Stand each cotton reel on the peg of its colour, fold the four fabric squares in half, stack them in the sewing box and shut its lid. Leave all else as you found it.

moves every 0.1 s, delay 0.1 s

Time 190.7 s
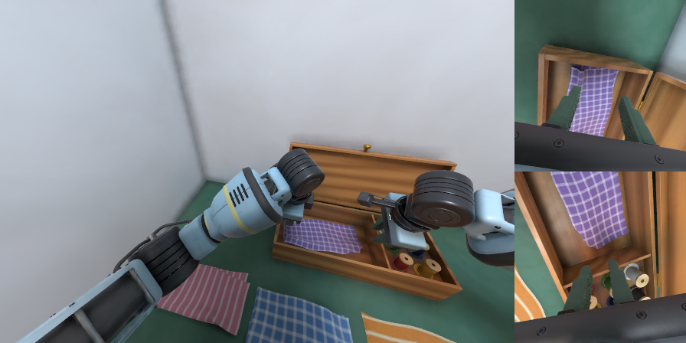C537 R580606315508595530524469592024e637565253 L524607332507595529524470592052e456586288 E500538

R500476500501500500500e494494496 L501474501e499471496
R500478500e493492496 L500477500500500500500e499472493
R499483500e493492495 L499484499e498474491
R500493499499500500500e493496495 L500494499499500500500e498482491
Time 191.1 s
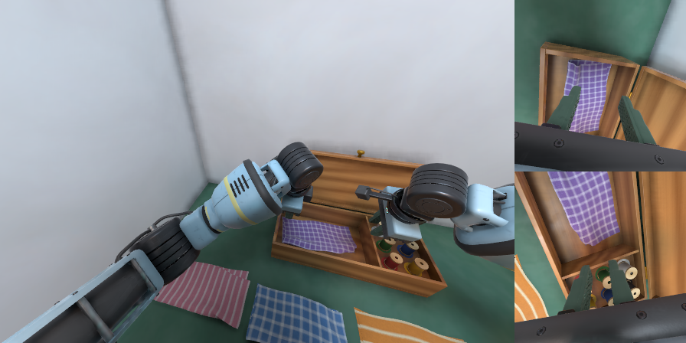C537 R580605320508595531524468592024e635571256 L524605337508595531524468592052e456584292 E500538

R500503498498500500500e495504497 L500504499498500500500
hold
L500501500
R500497501
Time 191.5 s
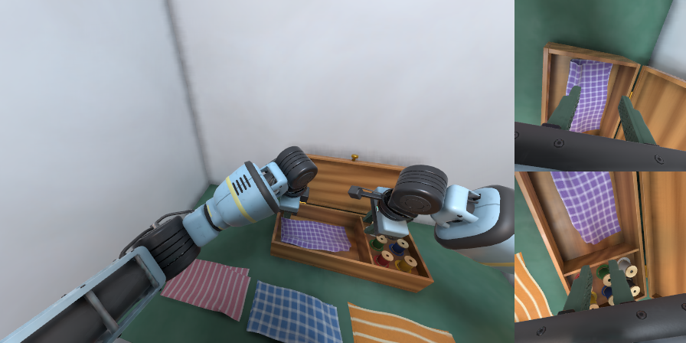C537 R580610323508595529524470592024e633577259 L524611340507595529524470592052e456586293 E500538

hold
L500499501
R499500501 L499499501 B499499500
R497500501 L497499502 B498497500
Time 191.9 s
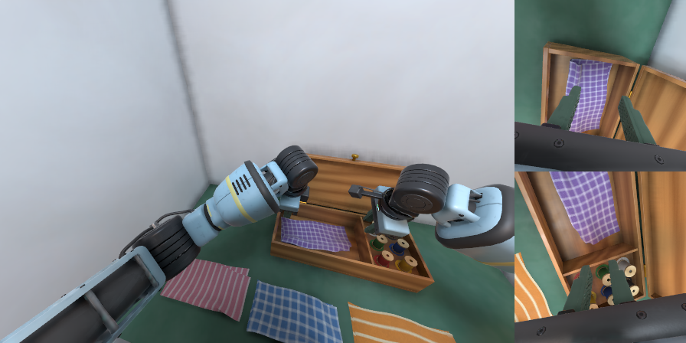C537 R580609324508595530524469592024e633577259 L524610341508595529524470592052e456585293 E500538

R496500502 L496500502 B498496500
R495500503 L495500502 B497495500
R494500504 L494500504 B497494500
R492499504 L492500505 B496492500
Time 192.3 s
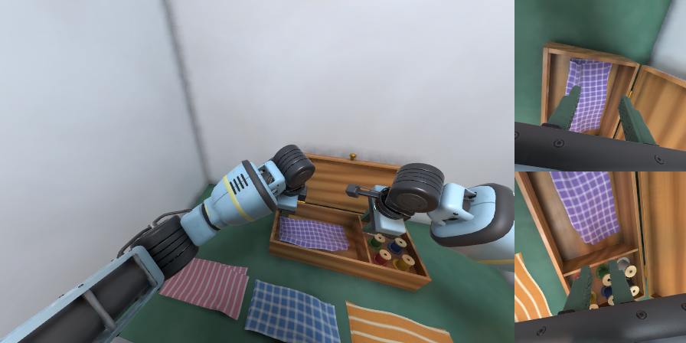C537 R578610325508595530524469592024e632578261 L522610341508595530524470592052e454586293 E500538

R492499505 L491499505 B495491500
R491500505 L491500505 B495490500
R489500505 L490500505 B494489500
R488500506 L488500506 B494488500
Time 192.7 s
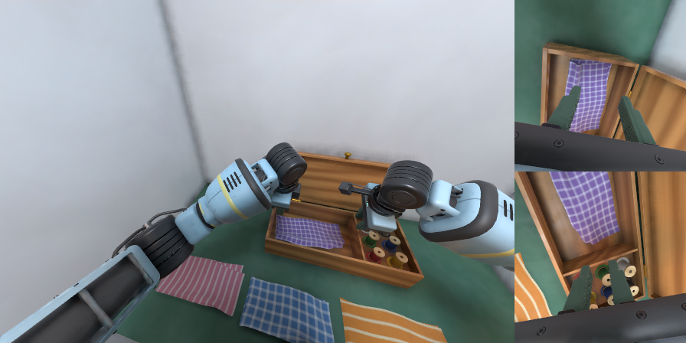C537 R574609327508595530524469592024e628580265 L518610344507595530524469592052e451586294 E500538

R488500507 L488499506 B494488500
R487500508 L487499507 B493487500
R486500507 L486500508 B492486500
R487500507 L487500507 B492486500
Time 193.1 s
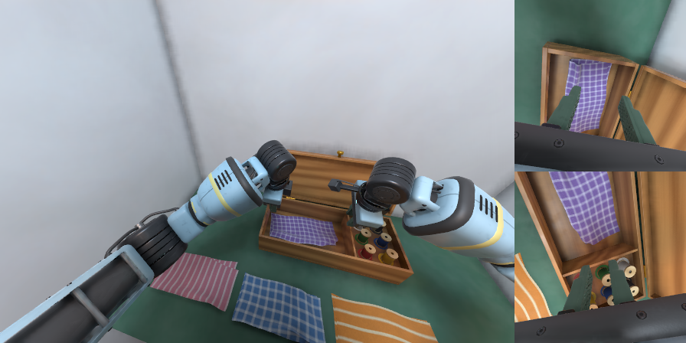C537 R568609330508595530524469592024e624581270 L512610347508595530524469592052e447586294 E500538

R487500507 L487500507 B493486500
R486499508 L486500508 B493486500
R486500508 L485500509 B493486500
R485500507 L486500508 B492486500
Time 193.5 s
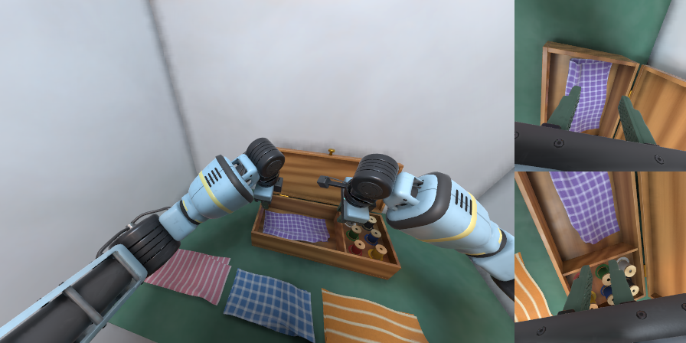C537 R562609333508595530524469592024e618583275 L506610350508595530524470592052e443587294 E500538

R486500507 L487500507 B492486500
R488500507 L487500507e489498502 B493486500
R488500507 L487500507e489497502 B494487500
R488500507 L488500507 B494488500
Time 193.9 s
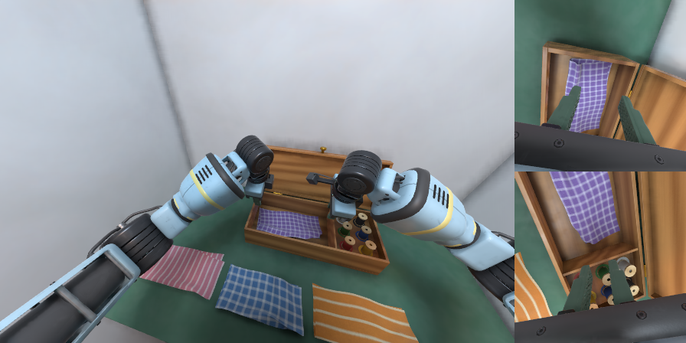C537 R556609336508595530524469592024e613583280 L500610353508595530524469592052e438586295 E500538

R488499506 L489500506 B494489500
R489500505 L490500505 B494490500
R491500505 L491500505 B495491500
R492500505 L492500504 B496492500
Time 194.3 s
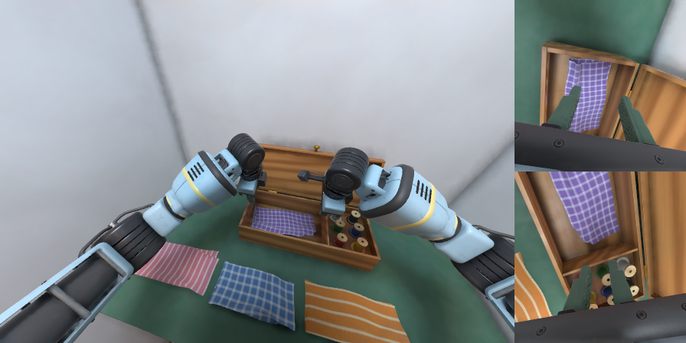C537 R551609339508595530524469592024e608584283 L495610356507595530524469592052e435586295 E500538

R493500504 L493501504 B496493500
R495500503 L495500503 B497494500
R496500502 L496500502 B498496500
R497500502 L497500502 B499497500
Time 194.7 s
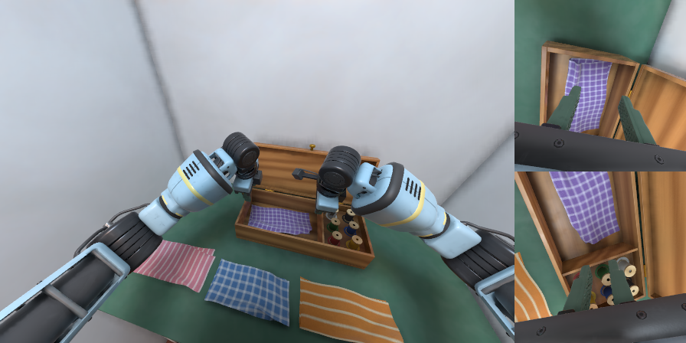C537 R549609340508595530524469592024e605584285 L493610357507595530524469592052e434585295 E500538

R498500501
hold
hold
hold
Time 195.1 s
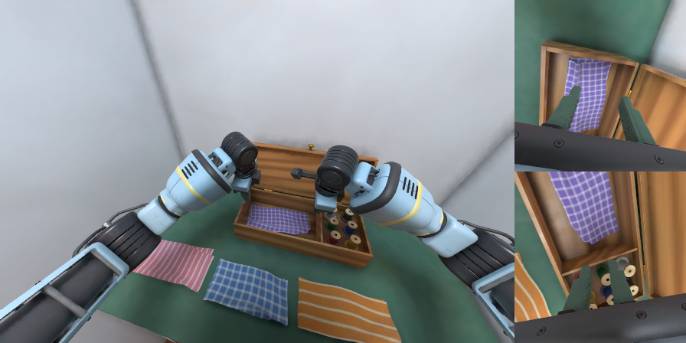C537 R548609341508595530524469592024e605584285 L492610357507595530524469592052e433585295 E500538

B500500504
B500500516
B500500526
B500500525
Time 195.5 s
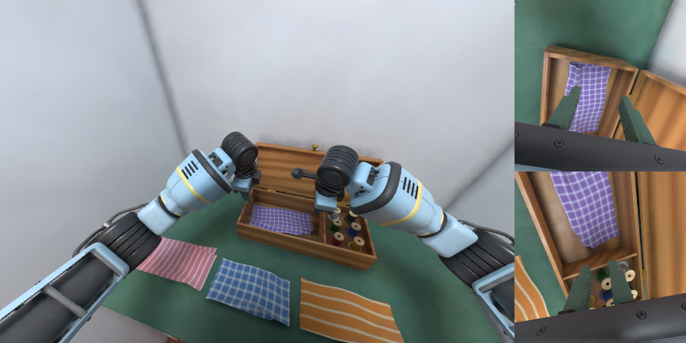C537 R548609341507595530524469592024e606584284 L492610357507595530524469592052e434586296 E500538

B500500513
hold
hold
hold
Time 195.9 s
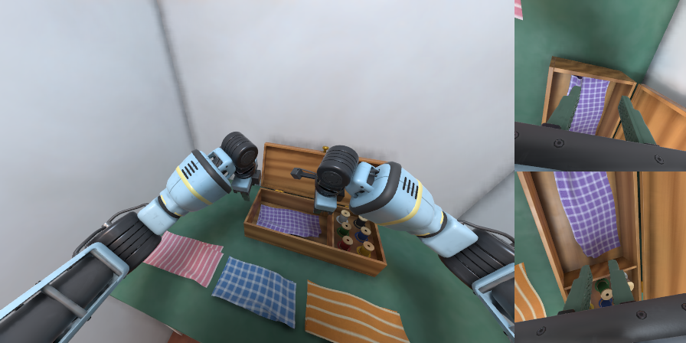C537 R548609341508595530524469592024e605584285 L492610357508595530524469592052e433585295 E500538

hold
hold
L499501500
L496503499499500499500
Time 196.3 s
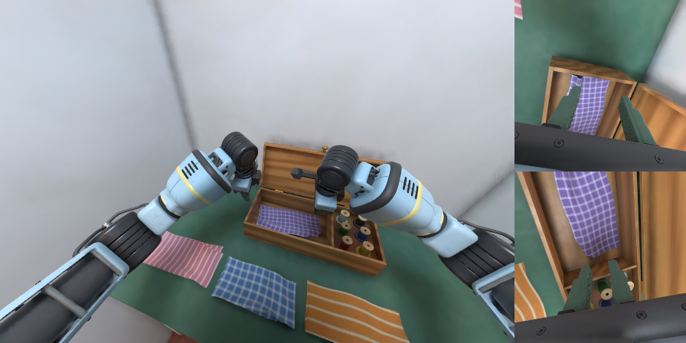C537 R548609341508595530524469592024e605584285 L492610357507595530524469592052e433586295 E500538

L490507498498501499500
L482513497497501498500e489514492
L474518495496501497500e485521487
L467523492495501497500e480524484
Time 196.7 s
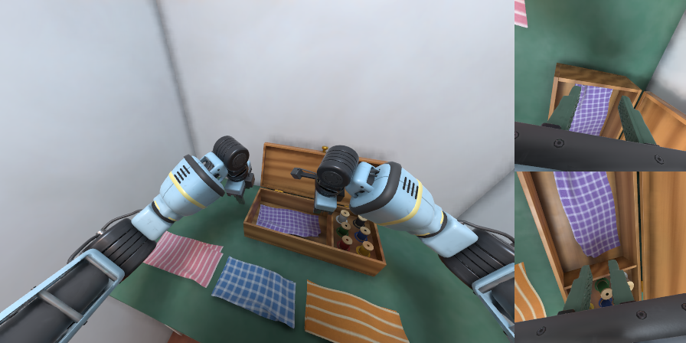C537 R548609341508595530524469592024e605584285 L484616356511596525524473593052e428591292 E500538

L460526490495501497500e475526480
L452529487495501497500e472528474
L445529484496501497500e470528470
L440529481496500498500e468526466
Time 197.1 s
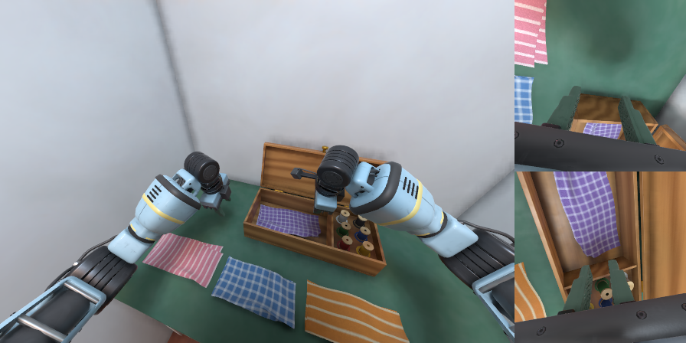C537 R548609341508595530524469592024e605584285 L464628350516597519524478594052e416603280 E500538

L437530477496500500500e468523463
L435526474497501501500e468519461
L436522471498501503500e469515460
L437518469498501504500e471511461
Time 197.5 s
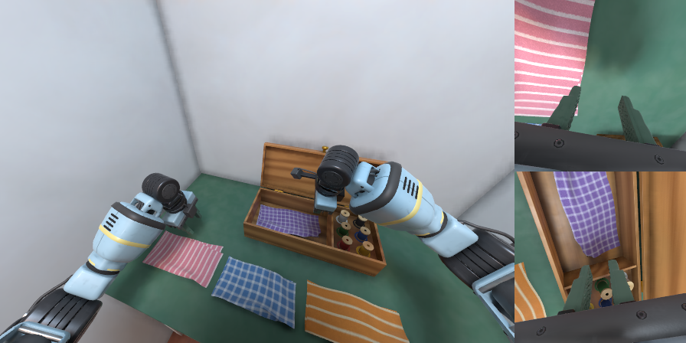C537 R548609341508595530524469592024e605584285 L435639338515598514526482595052e402612263 E500538

L442513471499501505500e474507464
L450509473499502505500e477503468
L457506475499502505500e481500473
L465503480499501505500e485499478
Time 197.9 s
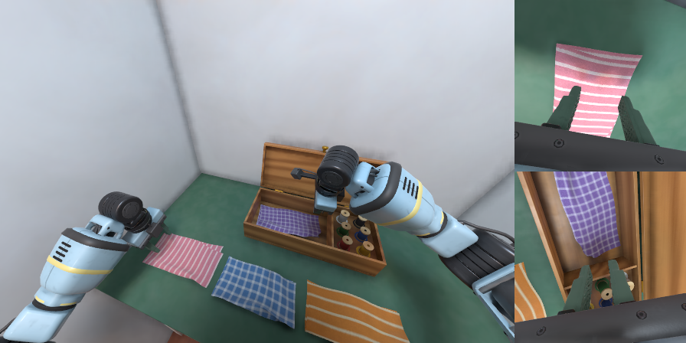C537 R548609341508595530524469592024e605584285 L412643326508599513529486594052e391614248 E500538

L475501485499501504500e489499484
L484500490499501503500e492498490
L492500495e496499495
hold
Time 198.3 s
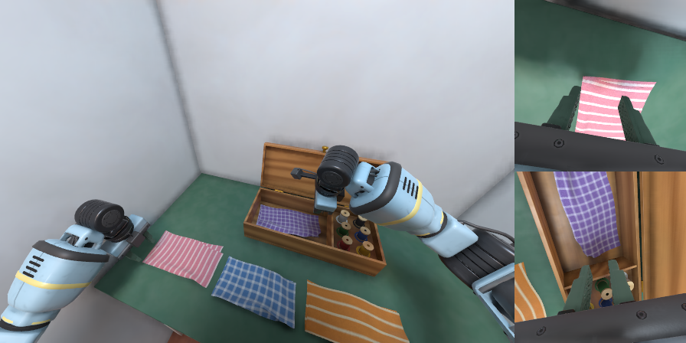C537 R548609341508595530524469592024e605584285 L405643321504599512531488594052e388614243 E500538

hold
hold
R489501495500501500510e497494505
R476503490e493487510
R466504487500502500500e488483515
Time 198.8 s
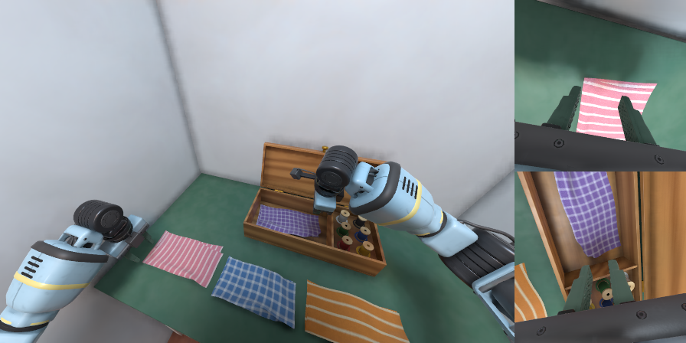C537 R544610339508595530525469592024e603581287 L404643321504599511531488594052e388613243 E500538

R461506484500502500500e482481518
R458508482500502500500e476485518
R458507483500502500500e472487517
R457508483500502500500e468487516
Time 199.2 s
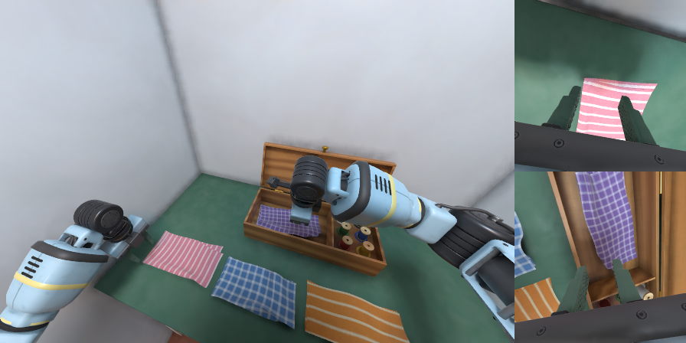C537 R527612332509595530527469591034e593574295 L404643321504599511531488594052e388613243 E500538

R457509483500502500500e466491514
R457509483498502501500e463499510
R457510483497501501500e462507507
R457510484497500501500e462509504
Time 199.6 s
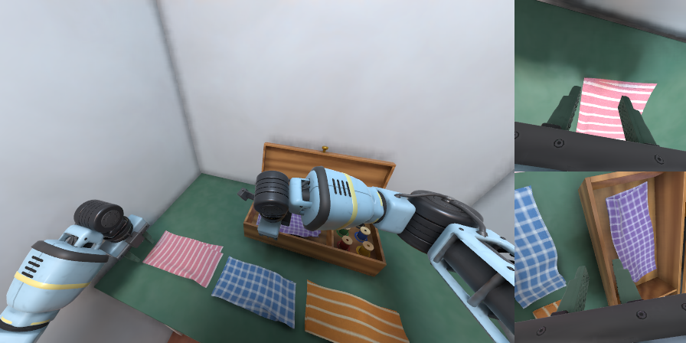C537 R508617324510596528530470591034e577573300 L404644321504599511531488594052e388614243 E500538

R458512484496500502500e462509502
R457511484496500502500
R458513484497500501500
R458514484497500501500
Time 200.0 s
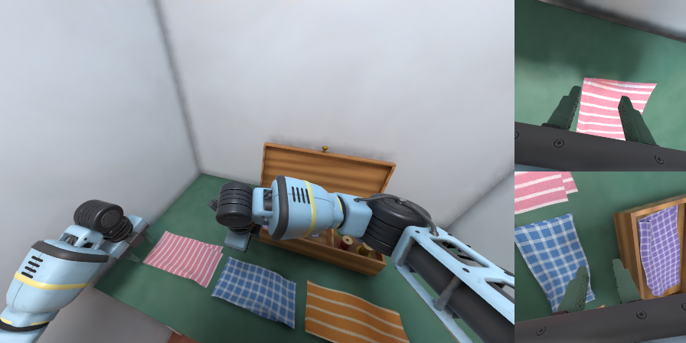C537 R491621318508597523531476592034e564576300 L404643321504599511531488594052e388613243 E500538

R459516483496500502500
R461519482496500502500
R462522481496499502500
R466527481494499503500
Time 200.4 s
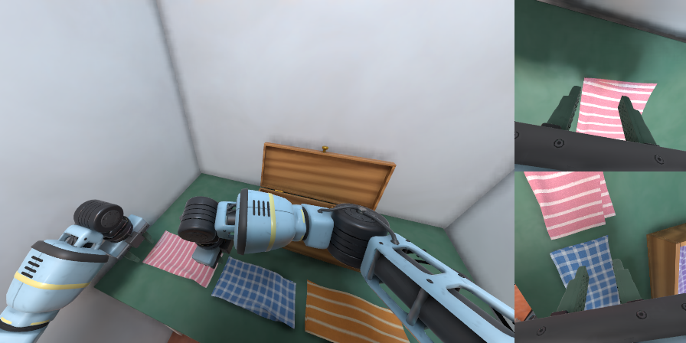C537 R471630309506598517531482593034e543582295 L404643321504599511531488594052e388613243 E500538

R472530481492500504500
R481526485493500503500
R488518491495500502500
R495508496
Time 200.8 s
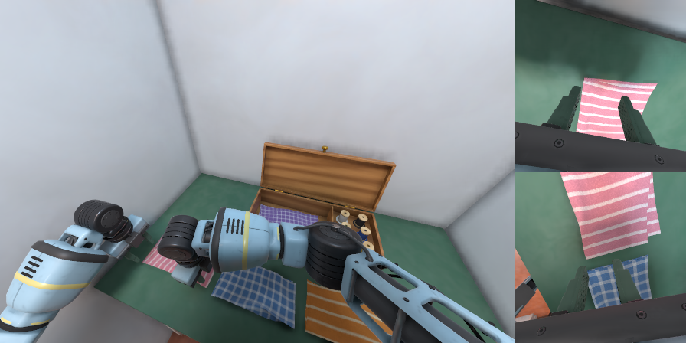C537 R460641302502600506531493595034e535587290 L404643321504599511531488594052e388613243 E500538

hold
R500500500
hold
R500501500500500500495 L500501499500500500493
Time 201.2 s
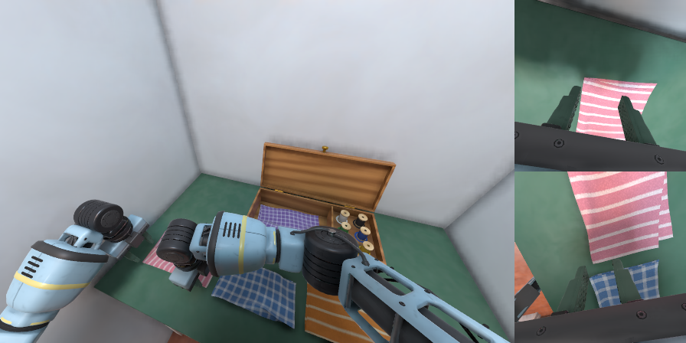C537 R460643301502600505532495595034e535588289 L404643321504599511531488594052e388613243 E500538

R499503498499500500500 L498502496498500500500
R498507497498500501500 L496504492496500501493e492494497
R498511496498500501500 L496508490495501502500e487490497
R498513496497500501500 L496512489494501502493e487489498
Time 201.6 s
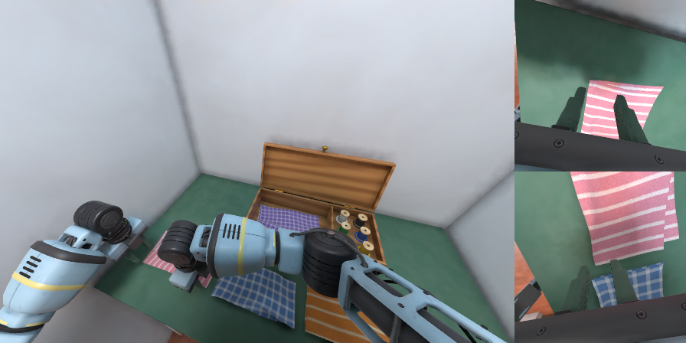C537 R459646300501600503532497595029e535589289 L403646318502600507532493595039e385611242 E500538

R498514497 L497515492495500502500e490491499
R500513499 L499515497497500501496e496496500
R500512500 L500514499
R500508500 L500510500
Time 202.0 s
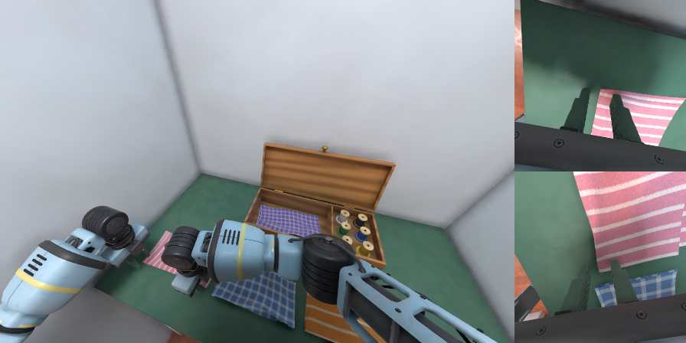C537 R459652300500600501532499595029e534592287 L402652316501600501532499595028e383609242 E500538

R500503500
L500501500
hold
hold
R500502500 L500502500
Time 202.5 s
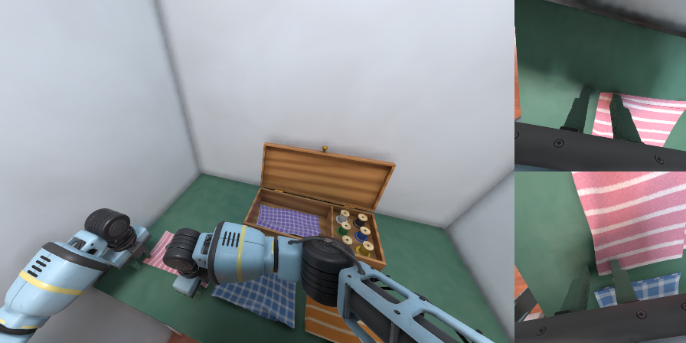C537 R459652300500600501532499595029e534592287 L402653316501600501532499595028e383610242 E500538

R500504500 L500504500
R500504500 L500504500
R500503500 L500504500
hold
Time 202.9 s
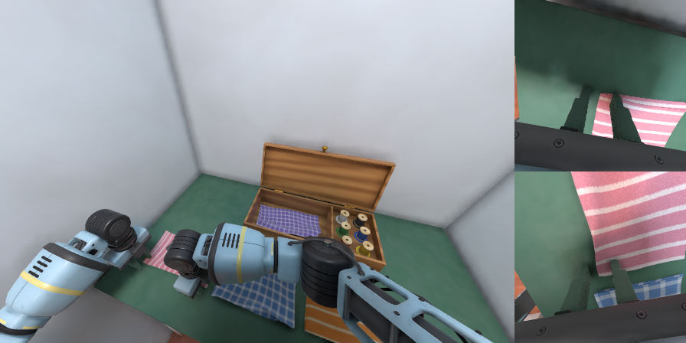C537 R458654300500600501532499595029e534593287 L402654316501600502532498595028e383610242 E500538

hold
R500502500500500500493 L500504500500500500493
hold
R500502500499500500493
L500504498499500500493
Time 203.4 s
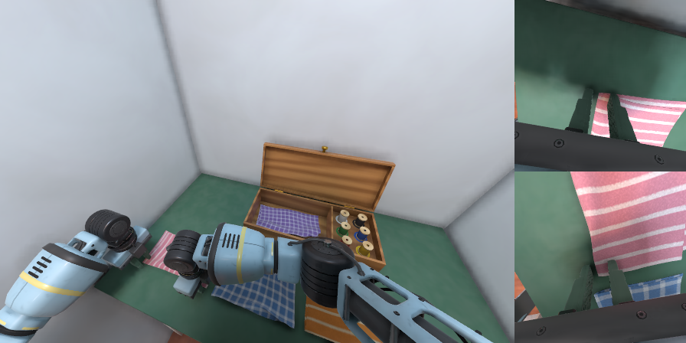C537 R458654300500600502532498595016e534593286 L402654316501600502532497595021e383610241 E500538

R499502499500500500494
L500504498498500500494
R499502498499500500497
L499504498499500500497
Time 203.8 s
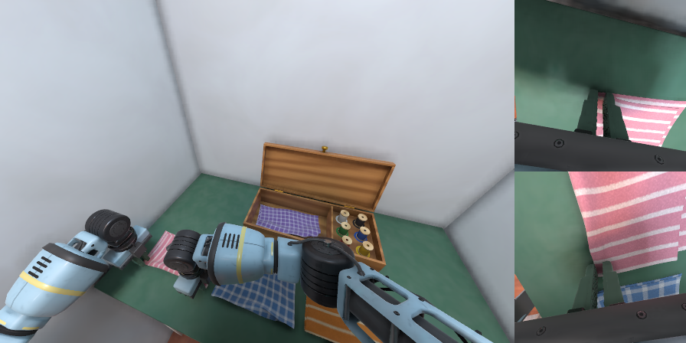C537 R458654300500600502532498595003e534593286 L402654317501600502532498595008e383610242 E500538

R500502499499500500497
L499504497499500500497
R500502499500500500500
hold
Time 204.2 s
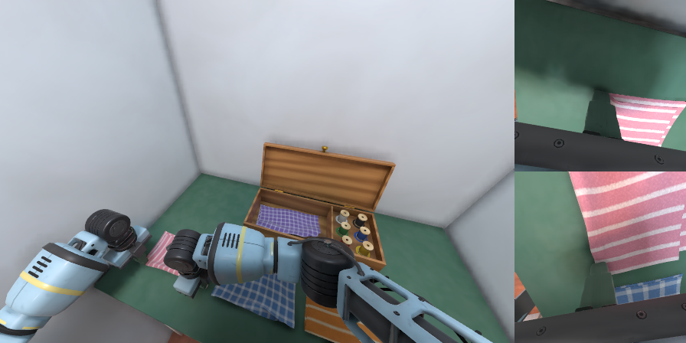C537 R458654300500600501531499595000e534593286 L402654317501600502532497595000e383610241 E500538

hold
hold
R500502499499500500524 L500504498499500501524
L500503498
hold
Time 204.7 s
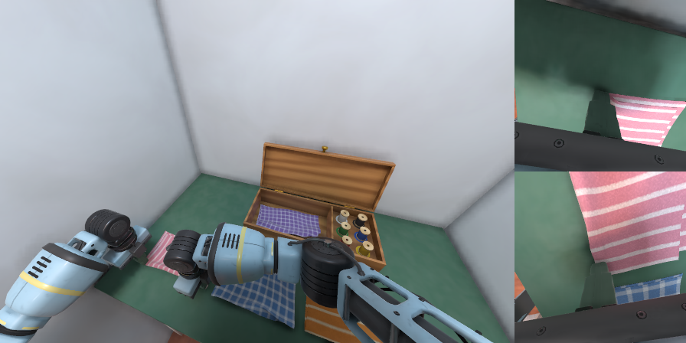C537 R458654300500600501531499595006e534593286 L402654316500600502532498595004e383610241 E500538

hold
L500503501
hold
hold
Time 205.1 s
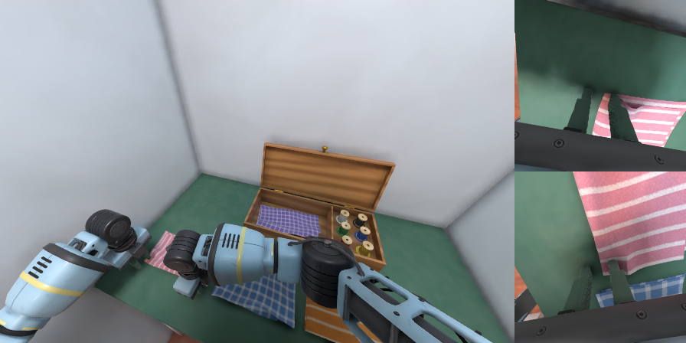C537 R458654299500600501531499595024e534593286 L402654316500600502532498595024e383610241 E500538

hold
R501496503 L501497503
R502491504 L501491504
R501493503 L501492503
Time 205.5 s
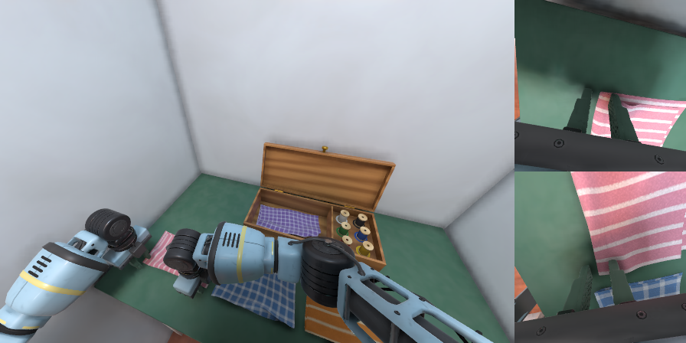C537 R459652300500600501531499595024e535592287 L403652316500600502532498595024e383610242 E500538

hold
hold
hold
R501500503500500500509 L501501503499500500509
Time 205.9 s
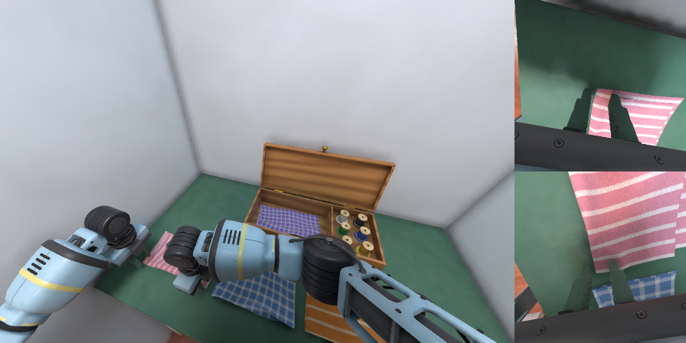C537 R459651300500600501531499595024e535592287 L403651317500600502532498595024e383609243 E500538

R502500505 L502501506
R502501507 L504501508
R502502508 L504502509499499500500
R502503505e500497502 L502503506
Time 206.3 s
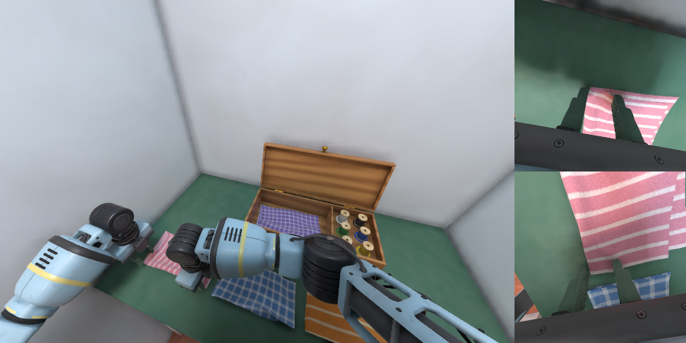C537 R460651303500600501531499595033e535591287 L404652320500600500532500595033e385610246 E500538

R501504502e500498502 L501504503500500500500
L500503500
L500502499
R500500500
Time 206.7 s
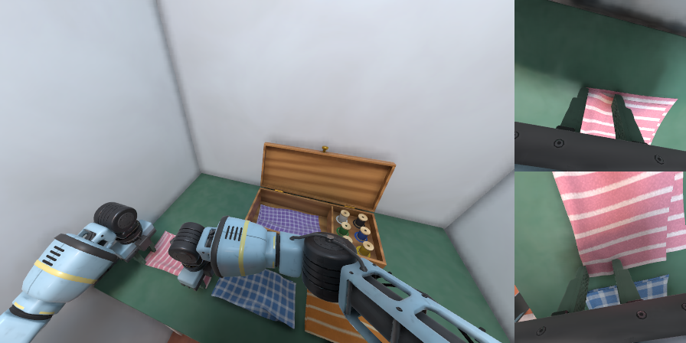C537 R460652304500600501531499595033e535591288 L404653321500600500532500595033e386610247 E500538

hold
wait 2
R500502500 L500501500
R500504500 L500503500
R500505500 L500504500
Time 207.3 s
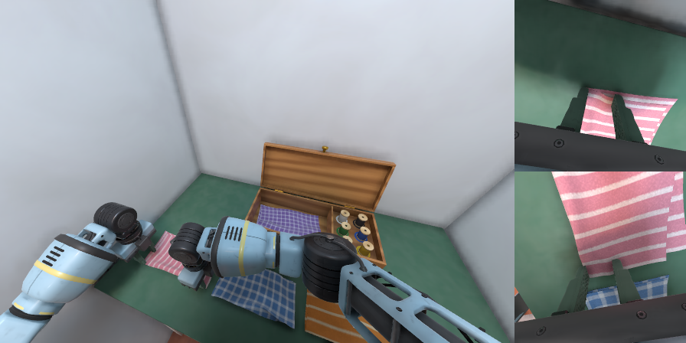C537 R460653304500600501531499595033e535591288 L404653321500600500532500595033e386610247 E500538

R500504500 L500504500
hold
hold
R501503503500501500495 L501503503500500500495
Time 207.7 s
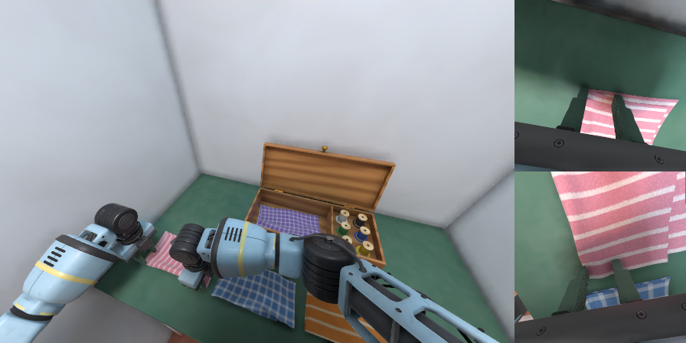C537 R460654304500600501531499595033e535591288 L404654321500600501532499595033e386610247 E500538

R502503506 L502503506
R502503506500500499495 L502503505499500500495
hold
R501503502500500500495 L501503501500500500495
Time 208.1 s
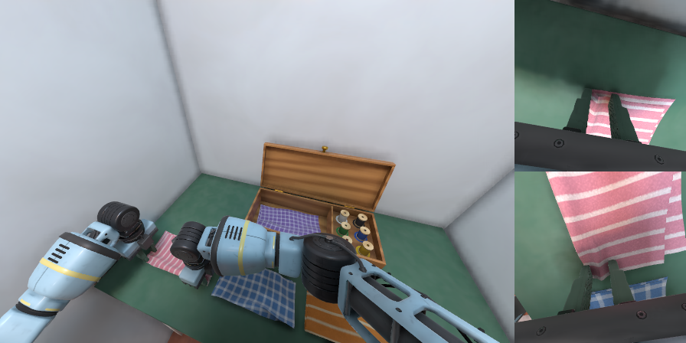C537 R460654305501600501532499595024e535591288 L404654322500600500532500595024e387610249 E500538

hold
R501503502500500500497 L500503501500500500497
hold
hold
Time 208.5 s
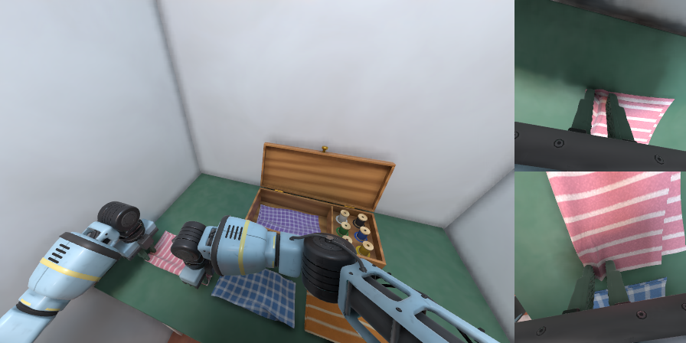C537 R460654305500600500532500595016e535591288 L404654322500600500532500595017e387610249 E500538

R501503502500500499493 L500503500500500500493
hold
R501503502501501500497 L500503501500500500496
hold
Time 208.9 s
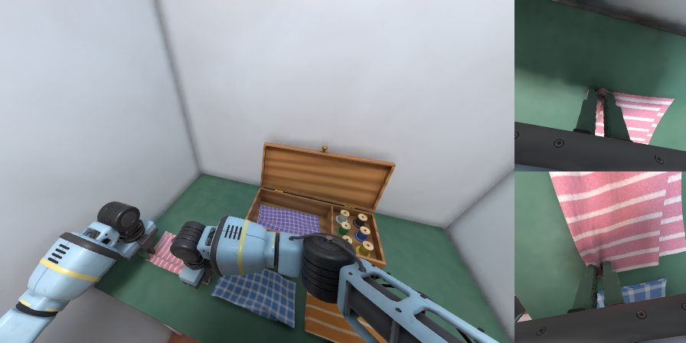C537 R460654305500600501532499595004e535591288 L404654322500600500532500595005e387610248 E500538

R502503502500500500497 L500503501500500499497
hold
R502503502500500499500 L500503501500500500500
hold
hold
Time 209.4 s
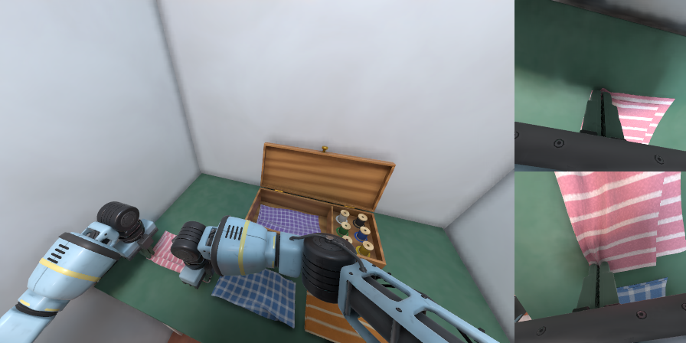C537 R460654305500600501532499595002e535591288 L404654322500600500532500595002e387610248 E500538

R503496505504500498500 L501495505503500499500
R504488508508500497500 L503487509507500498500
R503478510510500496500 L504478512511500497500
R504472511512500495500 L505473514513500496500
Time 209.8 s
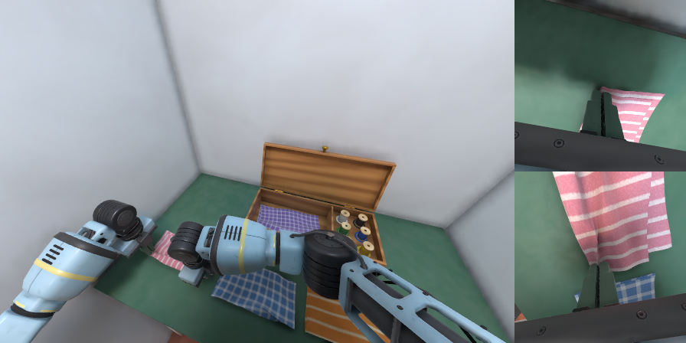C537 R461650307503600509532491594002e535590288 L405650324502600508532492595002e386610247 E500538

R504469513513500495500 L505470515513500495500
R505468516514500495500 L506468517514500495500
R507467518514500495500 L507467518514500495500
R508466519513500495500e501476509 L508466519514500495500
